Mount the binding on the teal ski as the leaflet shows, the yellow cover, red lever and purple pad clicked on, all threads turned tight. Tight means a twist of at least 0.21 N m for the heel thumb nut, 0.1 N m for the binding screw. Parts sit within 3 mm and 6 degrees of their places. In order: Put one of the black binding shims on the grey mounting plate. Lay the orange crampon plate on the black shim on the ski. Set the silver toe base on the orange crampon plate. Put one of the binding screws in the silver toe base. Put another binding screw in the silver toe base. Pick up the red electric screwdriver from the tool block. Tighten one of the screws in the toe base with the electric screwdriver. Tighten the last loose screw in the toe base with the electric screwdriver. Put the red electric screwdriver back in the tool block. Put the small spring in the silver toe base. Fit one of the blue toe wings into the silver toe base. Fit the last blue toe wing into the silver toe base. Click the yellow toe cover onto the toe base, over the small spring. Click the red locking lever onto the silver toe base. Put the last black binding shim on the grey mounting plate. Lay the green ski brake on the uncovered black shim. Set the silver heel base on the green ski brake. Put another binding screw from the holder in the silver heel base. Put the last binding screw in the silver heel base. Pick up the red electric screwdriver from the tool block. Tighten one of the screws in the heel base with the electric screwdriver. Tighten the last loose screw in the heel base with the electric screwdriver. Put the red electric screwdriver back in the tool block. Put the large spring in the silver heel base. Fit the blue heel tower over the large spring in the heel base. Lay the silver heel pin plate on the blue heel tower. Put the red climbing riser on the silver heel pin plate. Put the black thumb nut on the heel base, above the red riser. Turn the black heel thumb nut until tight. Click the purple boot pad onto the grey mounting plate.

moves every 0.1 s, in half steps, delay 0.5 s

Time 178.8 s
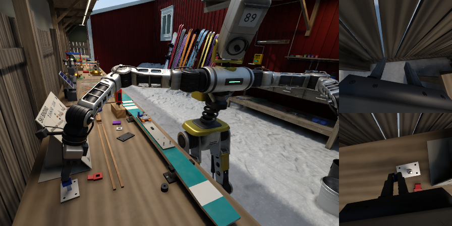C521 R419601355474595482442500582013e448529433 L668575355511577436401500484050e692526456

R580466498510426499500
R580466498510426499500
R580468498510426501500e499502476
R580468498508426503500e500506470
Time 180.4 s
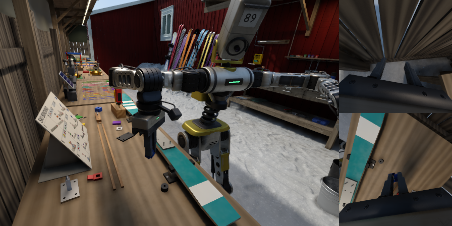C521 R492572352503600499473500404013e451529410 L668575355511576436401500484050e692527456

hold
hold
hold
B499500500
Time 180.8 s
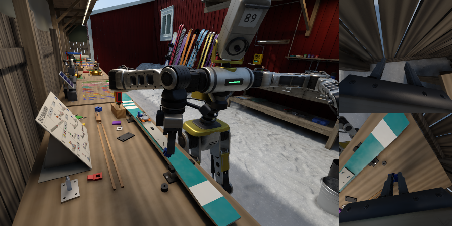C521 R503571352500600500500500400013e454529403 L668575355511576436401500484050e692526456

B496500500
B489500500
B481500500
B474500500
B467500500
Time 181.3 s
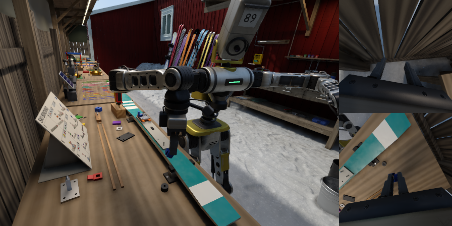C521 R504571352500600500502500400013e455529402 L668575355511576436401500484050e692527456

B460500500
B453500499
B447500499
B442500500
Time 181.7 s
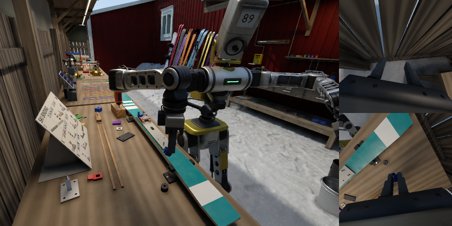C521 R502571355500600501502501400013e453529406 L666575359511577437401500484050e691527459

B438500500
B435500500
B432500499
B429500500
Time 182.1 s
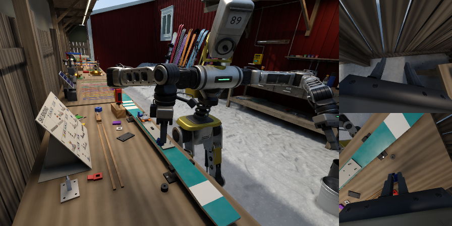C521 R494571373500600500501500400013e443529427 L658575377510577437401500484050e681527479

B428500500
B427500500
B428500499
B429500499
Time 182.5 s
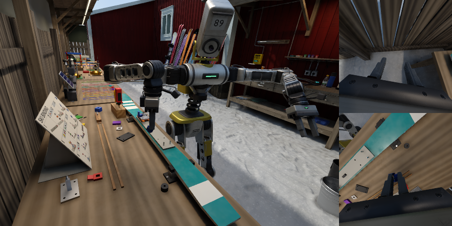C521 R484571394500600500501500400013e434529445 L647575398510577436401500484050e672527498

B431500499
B433500500
B437500500
B441500500
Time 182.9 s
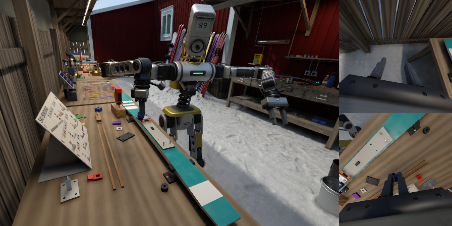C521 R468571426500600500501500400013e417529480 L632575429510576436401500484050e656527533

B446500500
B452500500
B458500499
B465500499
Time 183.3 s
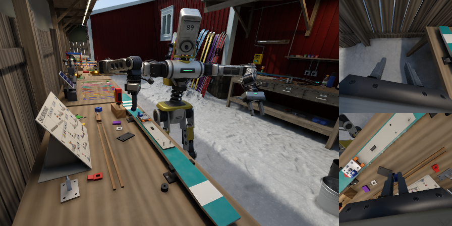C521 R456571453500600500501500400013e405529506 L620575456510576436401500484050e643527558

B472500500
B479500500
B486500500
hold
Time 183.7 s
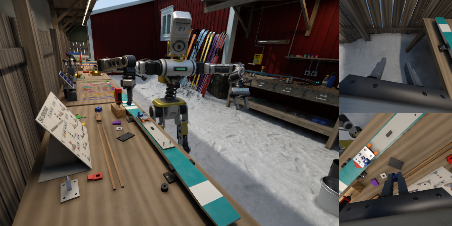C521 R447571471500600500501500400013e398529522 L611575474510576436401500484050e636527574

hold
B499500500
hold
B496500500
